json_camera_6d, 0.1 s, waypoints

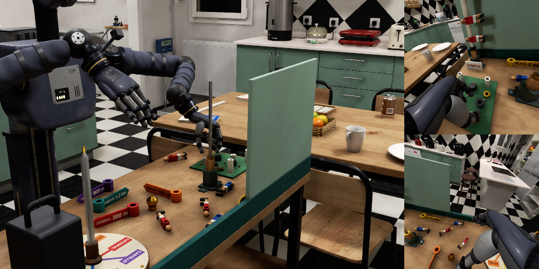R -163 -54 1194, 29 79 55, 70 22 -68, 96, tips 15 -12 123, 21 106 124, 4 106 125, -13 107 122, -28 104 102. L 26 51 1607, 4 99 -10, -99 3 -10, 21, tips 15 -21 124, 15 -72 126, 6 -43 75, -10 -40 66, -22 -39 59. Base. Camera 600, 0 -95 -30
{"right": {"position": [-0.163, -0.054, 1.194], "rotation": [0.656, -0.579, 0.484, 0.697, 0.219, -0.683], "gripper": 0.096, "thumb": [0.015, -0.012, 0.123], "index": [0.021, 0.106, 0.124], "middle": [0.004, 0.106, 0.125], "ring": [-0.013, 0.107, 0.122], "little": [-0.028, 0.104, 0.102]}, "left": {"position": [0.026, 0.051, 1.607], "rotation": [0.094, -0.104, -0.990, -0.995, 0.031, -0.098], "gripper": 0.021, "thumb": [0.015, -0.021, 0.124], "index": [0.015, -0.072, 0.126], "middle": [0.006, -0.043, 0.075], "ring": [-0.010, -0.040, 0.066], "little": [-0.022, -0.039, 0.059]}, "base": [0.000, 0.000, 0.000]}

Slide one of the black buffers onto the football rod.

{"right": {"position": [-0.163, -0.055, 1.194], "rotation": [0.657, -0.573, 0.490, 0.699, 0.218, -0.681], "gripper": 0.096, "thumb": [0.015, -0.012, 0.123], "index": [0.021, 0.106, 0.124], "middle": [0.004, 0.106, 0.125], "ring": [-0.013, 0.107, 0.122], "little": [-0.028, 0.104, 0.102]}, "left": {"position": [0.031, 0.064, 1.605], "rotation": [0.091, -0.101, -0.991, -0.995, 0.029, -0.094], "gripper": 0.021, "thumb": [0.015, -0.022, 0.124], "index": [0.014, -0.072, 0.126], "middle": [0.006, -0.043, 0.075], "ring": [-0.010, -0.040, 0.067], "little": [-0.021, -0.040, 0.058]}, "base": [0.000, 0.000, 0.000]}
